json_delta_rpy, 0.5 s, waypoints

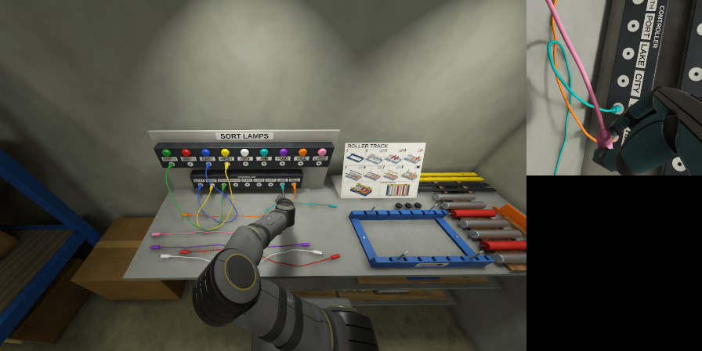R 519 46 127, 39 -59 -71, 83 56 0, 4, tips 13 27 104, 14 49 105, 6 37 54. Base. Head 0 42. Camera 23 160 740, 75 0 -66, 0 -100 0

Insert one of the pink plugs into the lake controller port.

{"arm": {"position": {"x": 38.5, "y": 58.7, "z": 13.0}, "rotation": {"roll": -0.2, "pitch": 0.1, "yaw": 24.9}, "grip": 0.00, "thumb": {"thumb_x": 1.0, "thumb_y": 11.1, "thumb_z": -3.2}, "index": {"index_x": 0.6, "index_y": -9.8, "index_z": -3.2}, "middle": {"middle_x": 0.0, "middle_y": 0.8, "middle_z": -0.5}}, "base": {"forward": 0.0, "left": -0.1, "turn_left": 0.0}}
